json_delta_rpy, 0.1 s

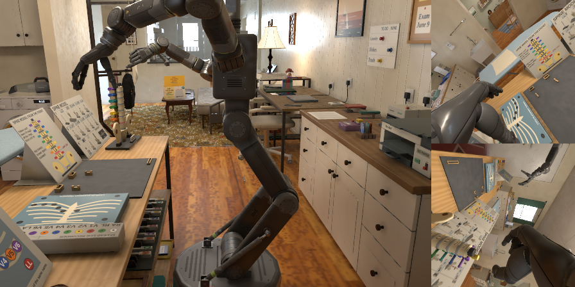R 489 -397 1186, 87 5 -49, -4 100 4, 29, tips 15 16 124, 15 78 125, 7 43 73, -10 40 63, -21 39 58. L 418 346 1168, 0 4 -100, -100 0 0, 96, tips 15 12 123, 21 -106 124, 4 -106 125, -13 -107 122, -28 -104 102. Base. Camera 16 1517 1297, 1 -96 -27, -100 -1 -2

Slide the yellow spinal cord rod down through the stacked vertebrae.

{"right": {"position": {"x": 0.1, "y": 0.1, "z": -0.5}}, "left": {"position": {"x": 0.4, "y": 0.0, "z": -0.1}}}
